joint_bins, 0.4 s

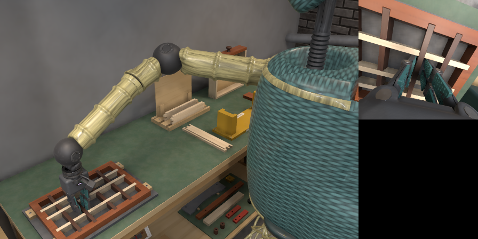R joints 97 -11 66 76 -76 -67 -83, 664 350 43, 0 0 -100, 25 97 0, 22. Torso joints 656. Base. Camera -86 878 876, 46 -73 -51, -85 -53 -2

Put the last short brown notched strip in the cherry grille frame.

133 130 133 130 130 123 128 142 127 128 128 128
